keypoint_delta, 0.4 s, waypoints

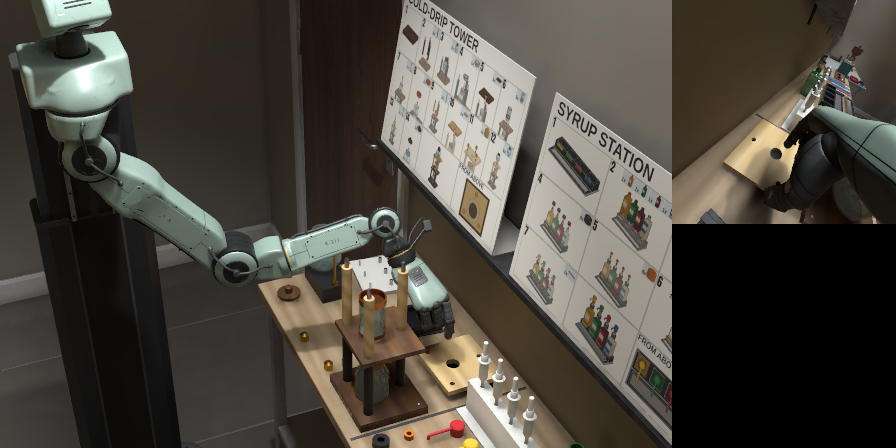R 214 1407 1797, 19 97 11, 47 1 -88, 48, tips 20 10 149, 19 102 150, 8 53 89, -13 49 80. Base. Camera 1520, -1 54 84, 100 1 0

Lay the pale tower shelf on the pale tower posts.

R506545491513499495499498499t500500500i500500500m500500500r499500500 B500500500
